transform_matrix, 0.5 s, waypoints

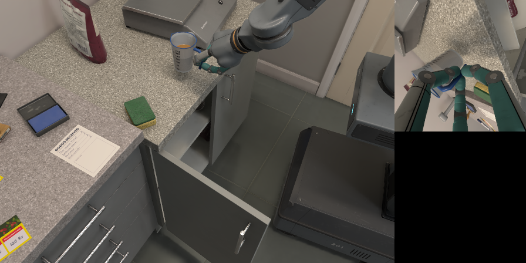R 606 220 861, 66 -15 -74, -17 93 -34, 5, tips 0 -9 146, 9 6 146, -10 6 146. Camera 358 863 1467, 23 -55 -80, -92 -38 0
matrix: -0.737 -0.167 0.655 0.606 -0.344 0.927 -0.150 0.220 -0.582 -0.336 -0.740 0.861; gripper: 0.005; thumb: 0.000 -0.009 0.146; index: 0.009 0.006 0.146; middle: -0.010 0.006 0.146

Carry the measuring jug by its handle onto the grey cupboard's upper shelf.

matrix: -0.754 -0.133 0.644 0.488 -0.317 0.931 -0.179 0.271 -0.575 -0.339 -0.744 0.822; gripper: 0.000; thumb: 0.000 0.003 0.139; index: -0.003 -0.003 0.138; middle: 0.006 -0.004 0.135
